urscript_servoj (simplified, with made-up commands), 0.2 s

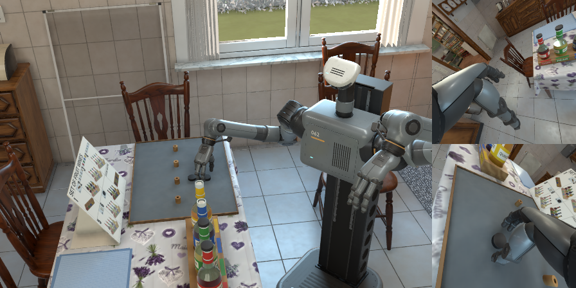R joints -37 23 50 124 71 -82 -40, 246 -550 35, 0 0 -100, 98 18 0, 67, tips 17 5 124, 27 88 125, 6 88 125, -13 40 66. L joints 57 114 -16 123 114 -78 32, 460 299 458, 1 -1 -100, -99 17 -1, 96, tips 17 13 122, 29 -106 123, 6 -107 125, -18 -107 121. Torso joints 587. Base. Camera 1533 725 1321, -62 -58 -53, -66 75 -4
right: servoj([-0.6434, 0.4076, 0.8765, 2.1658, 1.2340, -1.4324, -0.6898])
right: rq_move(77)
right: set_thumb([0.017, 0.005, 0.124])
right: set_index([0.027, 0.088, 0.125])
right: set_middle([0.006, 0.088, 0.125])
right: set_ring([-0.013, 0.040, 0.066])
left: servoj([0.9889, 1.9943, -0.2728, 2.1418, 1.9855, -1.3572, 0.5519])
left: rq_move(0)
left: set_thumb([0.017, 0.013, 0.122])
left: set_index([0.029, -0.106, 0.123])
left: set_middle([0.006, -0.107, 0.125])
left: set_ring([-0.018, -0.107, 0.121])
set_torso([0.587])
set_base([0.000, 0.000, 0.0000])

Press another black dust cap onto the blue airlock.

right: servoj([-0.6388, 0.4001, 0.8583, 2.1481, 1.2200, -1.4159, -0.7061])
right: rq_move(136)
right: set_thumb([0.017, 0.017, 0.124])
right: set_index([0.026, 0.076, 0.125])
right: set_middle([0.006, 0.076, 0.125])
set_base([0.000, 0.000, 0.0002])
